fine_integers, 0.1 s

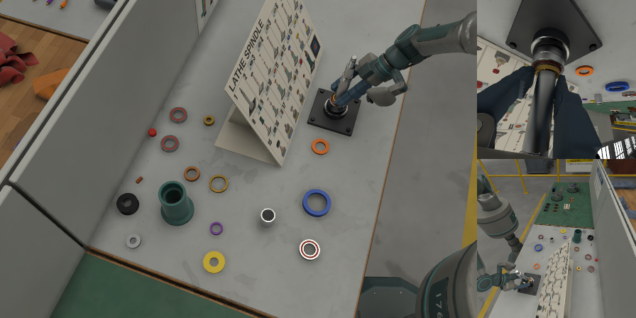R 301 -611 91, 63 20 -75, -19 98 11, 38. Base. Camera 589 121 1116, 1 -46 -89, -100 -2 1
30119,-61074,9104,-1820,24282,2159,3793,0,0,0

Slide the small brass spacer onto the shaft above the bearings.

30194,-60882,8998,-1784,24291,2293,5293,-3,1,-1
